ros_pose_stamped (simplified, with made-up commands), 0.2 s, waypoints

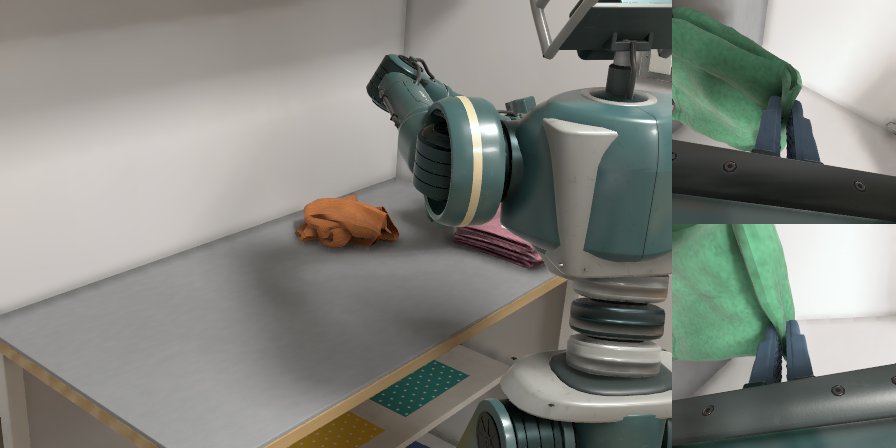R 728 -62 994, 67 63 -38, 29 25 92, 7. L 651 31 992, 90 25 -36, 30 25 92, 7. Base. Camera -1138 597 1545, 91 -16 -37, -16 -99 4
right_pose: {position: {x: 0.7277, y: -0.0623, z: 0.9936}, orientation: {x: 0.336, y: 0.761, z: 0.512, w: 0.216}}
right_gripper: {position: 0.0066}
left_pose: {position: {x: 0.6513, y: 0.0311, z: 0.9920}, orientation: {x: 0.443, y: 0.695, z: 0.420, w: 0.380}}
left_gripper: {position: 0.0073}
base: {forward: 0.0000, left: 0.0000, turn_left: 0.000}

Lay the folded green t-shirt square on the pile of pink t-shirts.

right_pose: {position: {x: 0.7122, y: -0.0745, z: 0.9907}, orientation: {x: 0.336, y: 0.763, z: 0.508, w: 0.215}}
right_gripper: {position: 0.0041}
left_pose: {position: {x: 0.6356, y: 0.0199, z: 0.9892}, orientation: {x: 0.444, y: 0.700, z: 0.413, w: 0.377}}
left_gripper: {position: 0.0041}
base: {forward: -0.0001, left: 0.0002, turn_left: 0.000}
